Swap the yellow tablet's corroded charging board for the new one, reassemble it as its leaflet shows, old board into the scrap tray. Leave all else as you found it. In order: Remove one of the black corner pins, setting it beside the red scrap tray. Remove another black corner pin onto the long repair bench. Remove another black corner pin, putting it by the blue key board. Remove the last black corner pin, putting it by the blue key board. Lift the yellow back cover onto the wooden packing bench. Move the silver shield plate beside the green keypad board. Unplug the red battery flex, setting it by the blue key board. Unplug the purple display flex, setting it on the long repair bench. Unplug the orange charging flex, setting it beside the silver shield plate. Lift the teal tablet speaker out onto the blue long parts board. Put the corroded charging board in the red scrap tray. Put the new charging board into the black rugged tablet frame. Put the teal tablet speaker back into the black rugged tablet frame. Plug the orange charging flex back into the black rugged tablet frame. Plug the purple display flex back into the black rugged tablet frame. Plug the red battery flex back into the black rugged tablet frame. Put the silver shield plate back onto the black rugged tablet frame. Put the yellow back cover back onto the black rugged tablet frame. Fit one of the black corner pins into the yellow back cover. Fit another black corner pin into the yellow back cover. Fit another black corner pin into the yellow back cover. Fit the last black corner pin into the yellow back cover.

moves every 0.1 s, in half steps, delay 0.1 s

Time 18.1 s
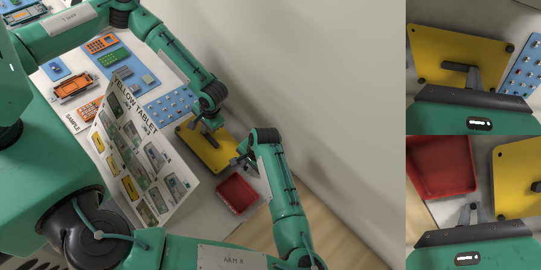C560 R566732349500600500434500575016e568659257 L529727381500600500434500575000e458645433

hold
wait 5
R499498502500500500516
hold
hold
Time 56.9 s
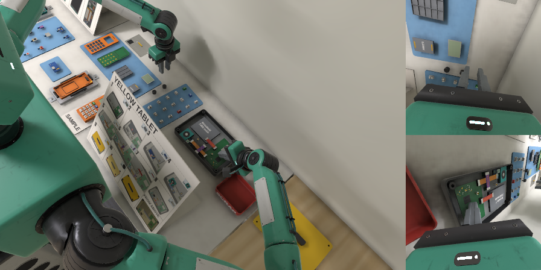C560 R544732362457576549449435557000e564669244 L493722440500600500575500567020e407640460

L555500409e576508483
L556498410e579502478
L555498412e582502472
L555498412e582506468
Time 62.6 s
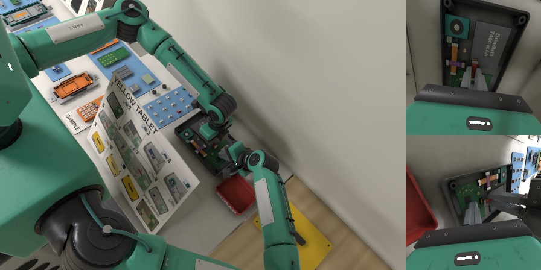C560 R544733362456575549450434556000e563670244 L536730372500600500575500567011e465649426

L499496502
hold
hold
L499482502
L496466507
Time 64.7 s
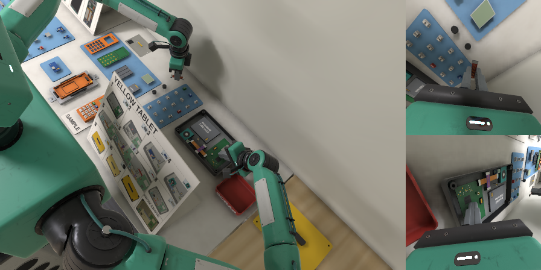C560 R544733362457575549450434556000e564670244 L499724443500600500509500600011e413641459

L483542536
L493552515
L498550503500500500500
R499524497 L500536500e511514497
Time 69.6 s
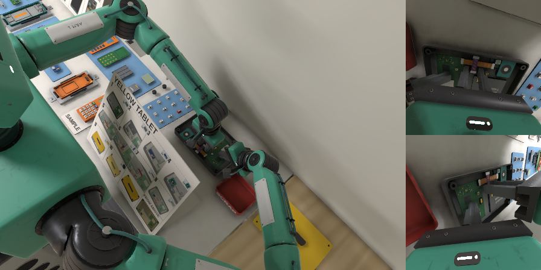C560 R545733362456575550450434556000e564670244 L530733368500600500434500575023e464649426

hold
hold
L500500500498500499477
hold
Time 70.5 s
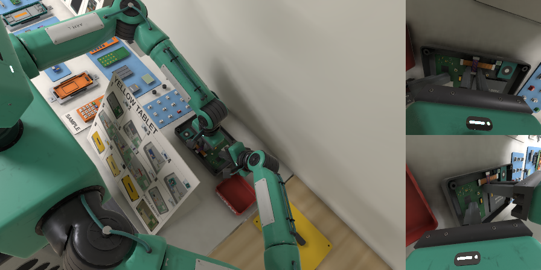C560 R545733362456575550450434556000e564670244 L529734369500600500434500575013e464649427

L500490500
L499482502
L499482502
hold
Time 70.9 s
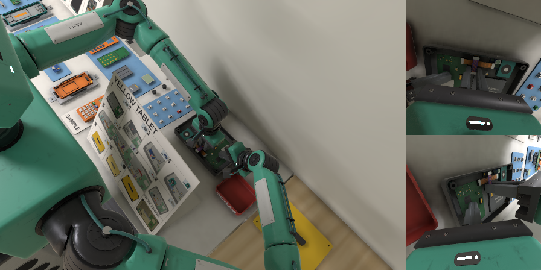C560 R545733362456575550450434556000e564670244 L530731369500600500434500575013e464648427

hold
hold
L499482502
L496464507
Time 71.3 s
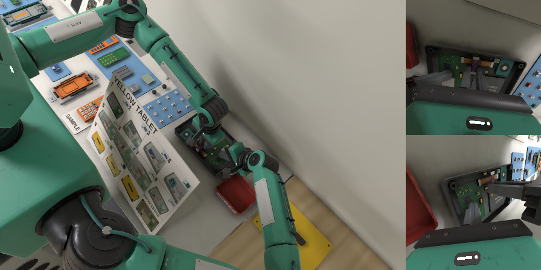C560 R545733362456575550450434556000e564670244 L530729369500600500434500575013e464647427

L487458529500506500500
Re500506507 L476464556500514500500e463472538
L465480577500520500500e448478551
L459492592500524500500e439486554
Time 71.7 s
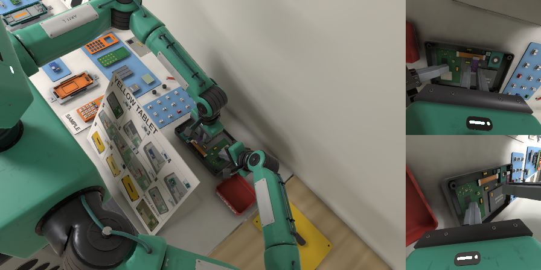C560 R545733362456575550450434556000e564670244 L526722377501600500439501579013e456641435

L454500599499524502500
L456500597499524502500
L456500597500524500500
L456502597502524501500e426494544
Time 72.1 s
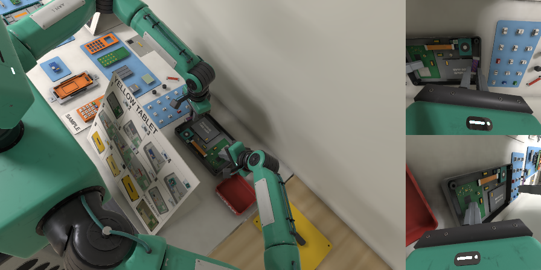C560 R545733362456575549450434556000e564670244 L517722397500600499455501589013e440641447

L456500597502524501500e431494538
L457500598502524501500e427496536
L456502597500524500500e428500531
L457502598500524500500e433498525
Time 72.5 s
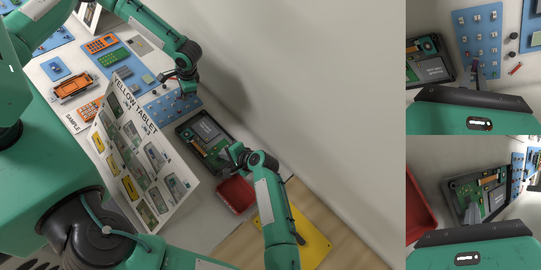C560 R545733362456575549450434556000e564670244 L507722418500600500472500596013e424640455

L456500597500524500500
L457498595502524501500
L457500595502524501500
L458502594500524500500e446500512
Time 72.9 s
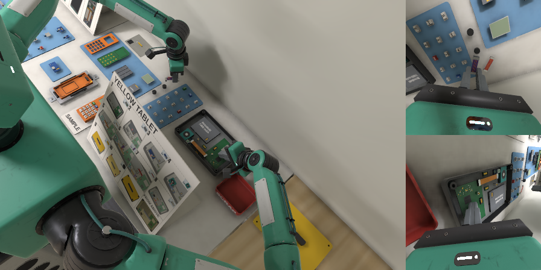C560 R545733362457575549450434556000e564670244 L496722442500600500492500600013e409641460

L462510582500522500500
L470522569502520501500
L482542541
L493554519500504500500
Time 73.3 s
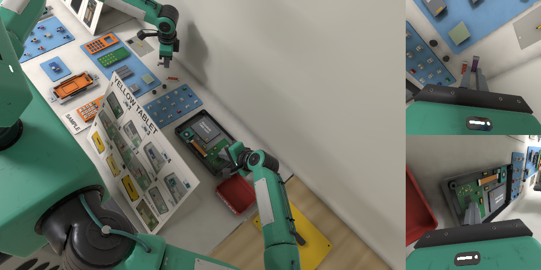C560 R545733362457575549450434556000e564670244 L490725456500600500505500600013e402643461

L500550504
L500538500
L501524498e505506499
L501514498
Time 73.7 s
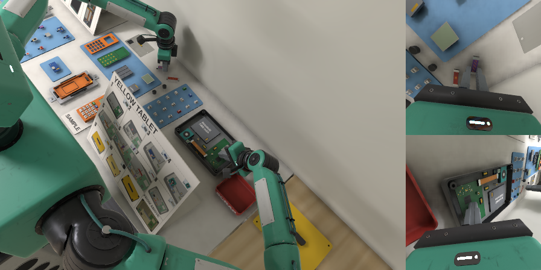C560 R545733362457575549450434556000e564670244 L489736457500600500506501600013e403647461

L501506498
hold
R497526498
hold
L500500500500500500500
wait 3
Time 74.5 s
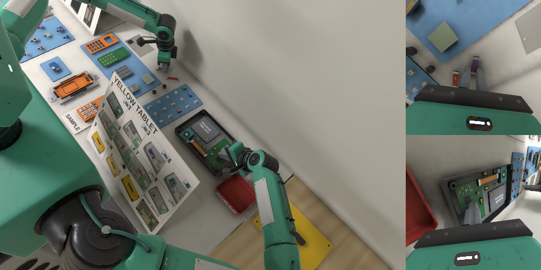C560 R545733362457575549450434556000e564670244 L489736457500600500506500600013e403647461

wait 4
L500500500500500500510
L500500500500500500509
hold
L501490498
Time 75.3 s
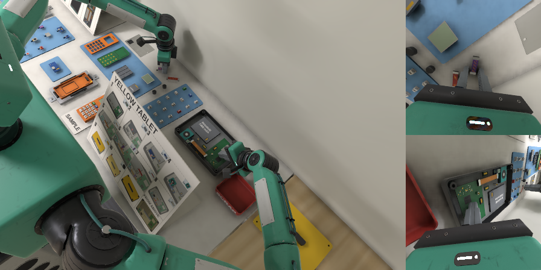C560 R545733362457575549450434556000e564670244 L489736458500600500506500600022e403647461

L501474498
R497524498 L506454487500502500500
L510438471499504502497
L521446445499512502500
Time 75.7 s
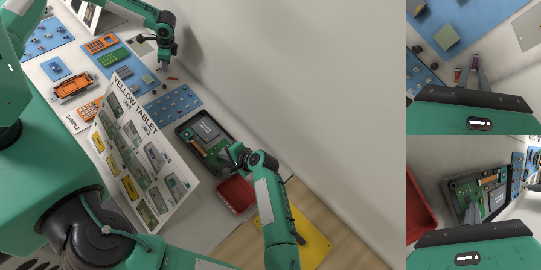C560 R545733362457575549450434556000e564670244 L490729456501600500507500600019e403643461

L532468419500522500500e545480492
L539488404500526500500
L542494399500526500500
L539500400500524500500
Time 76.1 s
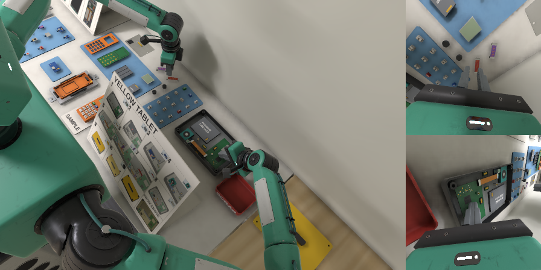C560 R545733362457575549450434556000e564669244 L498722435500600500525500597019e413641459

L539500400500524500500e572500478
L539500400500526500500e571496475
L540500398498526499500e570502472
L539500400497524501500e570506470
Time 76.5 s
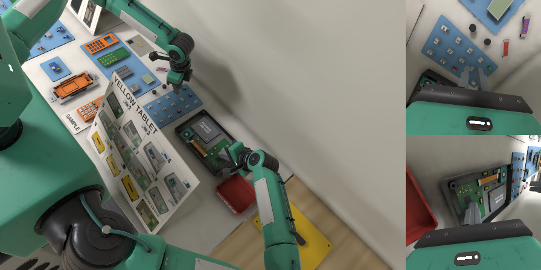C560 R545733362457575549450434556000e564670244 L507722414500600500543500590019e428640454

L539500400499524502500e577504462
L539500400500526500500
L538498402501526498500
L538498402498524499500
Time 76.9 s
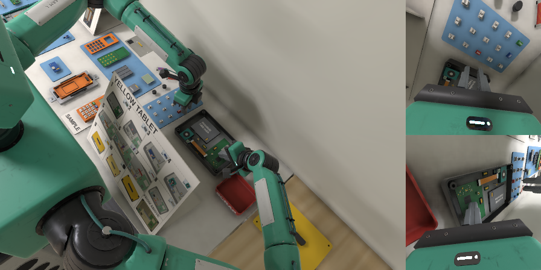C560 R545733362457575549450434556000e564670244 L515722392500600500559500581019e444642445

L539500400498524499500e573508446
L536502405500524500500e570506442
L533506415500524500500e560510443
R497526498 L524518437498518499500e544514459
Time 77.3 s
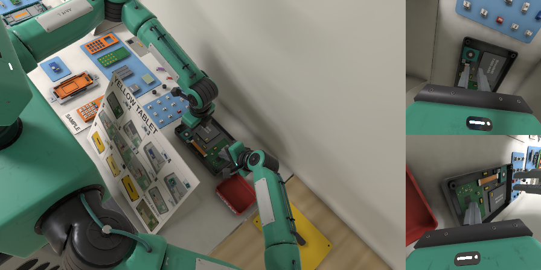C560 R545733362457575550450434556000e564670245 L523723371499600500573500569019e459643432

L512530468e523518477
L503528490e508520491
R497524498
hold
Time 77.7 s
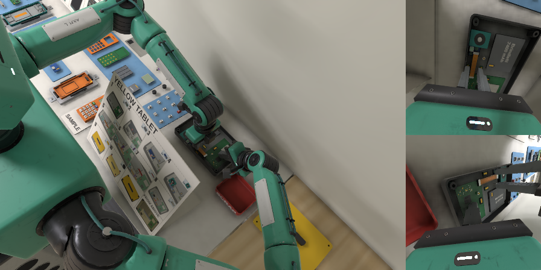C560 R545733362457575550450434556000e564670244 L525728367500600500575500566019e462646429

hold
hold
L499500502
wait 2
L499510502
L499522502
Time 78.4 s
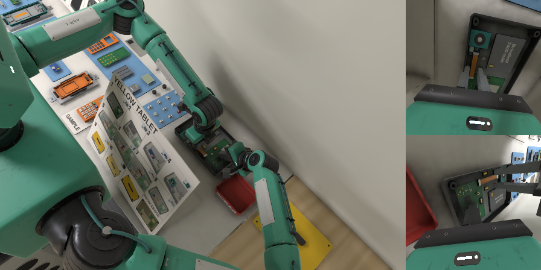C560 R545733362457575550450434556000e564670244 L525730367500600500575500566019e462647429

L500526500
L500522500
L500516500
L500510500
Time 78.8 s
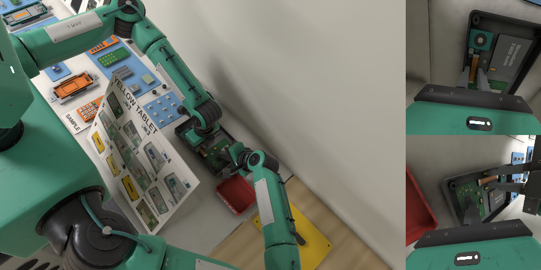C560 R545733362457575550450434556000e564670244 L525734367500600500575500566019e462650429

L499504502
L499502502
L499500502500500500481
hold
hold
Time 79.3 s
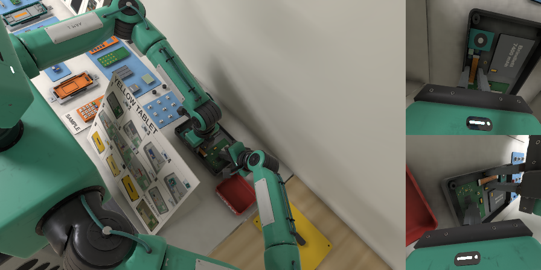C560 R545733362457575550450434556000e564670244 L525734367500600500575500566019e462650429

hold
hold
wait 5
L499494502
L499488502
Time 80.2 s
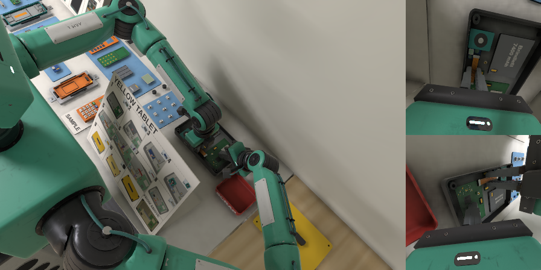C560 R545733362457575550450434556000e564670244 L525734367500600500575500566011e462650429

L499484502
L500484500
L498488499
L498496499
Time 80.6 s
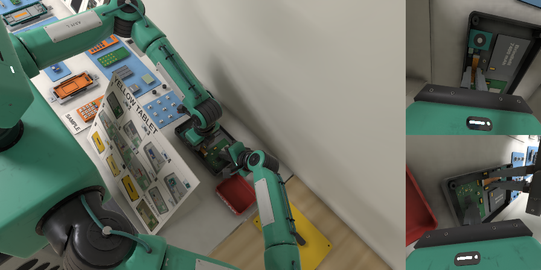C560 R545733362457575550450434556000e564670244 L525731367500600500575500566011e462649429

hold
hold
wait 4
L497482501
L496464507500498500500
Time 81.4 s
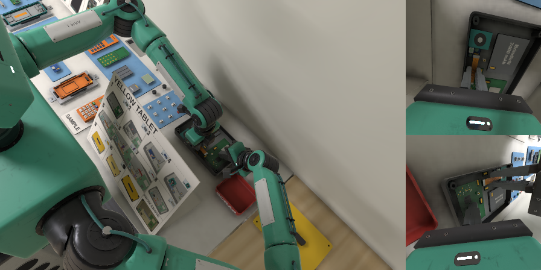C560 R545733362457575550450434556000e564670244 L525729367500600500575500566011e462648429

L486458531500492500500e478470524
L473466556500488500500e459472541
L461480579500484500500e442480554
L455494594500480500500e434486556
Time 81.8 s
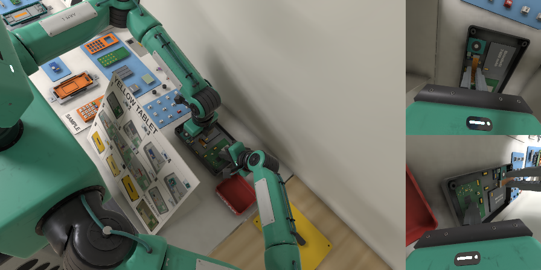C560 R545733362457575550450434556000e564670244 L521723375500600500571500571011e454642437

L453498600500478500500
L453500600501478503500
L455500599501478503500
L455500599500478500500
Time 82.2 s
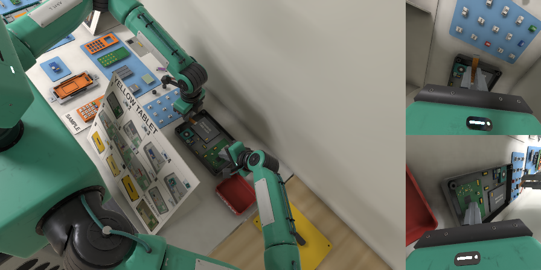C560 R545733362457575550450434556000e564670244 L510722399500600500556500583011e437641449

L455500599500478500500e421492539
L453500598502478501500
L453500598502478501500
L452502599500478500500
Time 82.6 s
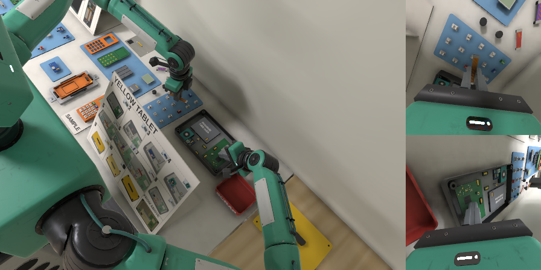C560 R545733362457575550450434556000e564670244 L501722418500600500544500590011e419640457

L455502599500478500500e430498519
L455500599502478501500e432492515
L455498599502478501500
L455500599500478500500
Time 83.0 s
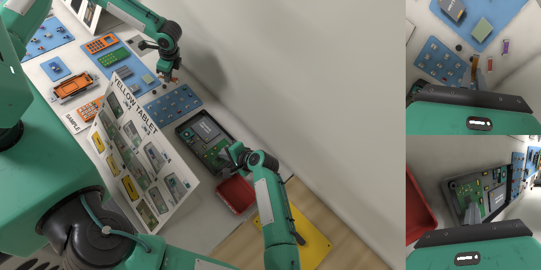C560 R545733362457575549450434556000e564670244 L490722442500600500526500597011e403640461

L454502596500480500500
L456502597500480500500e453500504
L458508589502480501500
L466518573502482501500
